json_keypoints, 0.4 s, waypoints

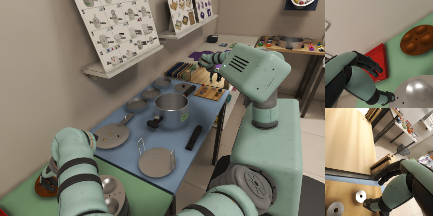R 410 -719 73, 0 1 -100, -63 -77 -1, 40, tips 13 13 104, 20 66 105, 5 66 106. L 539 387 217, 0 0 -100, -91 -42 0, 44, tips 12 -11 105, 17 -67 105, 3 -68 105. Base. Camera 115 512 685, 43 -71 -56, -87 -49 -5
{"right": {"points": [410.0, -719.9, 193.2, 428.5, -695.3, 73.4, 390.6, -741.7, 73.0], "thumb": [12.9, 13.1, 104.4], "index": [19.7, 65.6, 105.1], "middle": [5.3, 65.6, 105.5]}, "left": {"points": [538.5, 386.5, 336.7, 509.9, 373.4, 216.5, 567.9, 400.4, 216.8], "thumb": [12.1, -10.8, 104.8], "index": [17.5, -67.3, 105.3], "middle": [3.2, -67.5, 105.3]}, "base": [0.0, 0.0, 0.000]}

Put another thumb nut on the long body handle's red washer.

{"right": {"points": [408.1, -718.4, 140.7, 427.8, -694.7, 20.8, 389.6, -741.5, 20.5], "thumb": [13.0, 12.9, 104.4], "index": [19.7, 65.7, 105.1], "middle": [5.3, 66.1, 105.5]}, "left": {"points": [538.3, 386.3, 336.9, 509.8, 373.1, 216.7, 567.7, 400.1, 217.0], "thumb": [12.2, -10.9, 104.8], "index": [17.4, -66.6, 105.3], "middle": [3.2, -67.6, 105.3]}}
